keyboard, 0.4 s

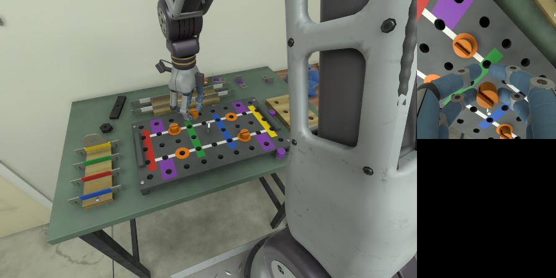R -61 384 471, 0 100 0, 46 0 89, 7, tips 19 -13 144, 18 11 144, -18 20 146, -18 -19 146. Camera 461, 0 73 68, 100 0 0

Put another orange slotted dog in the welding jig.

> a26 f15 s80 q1 x1
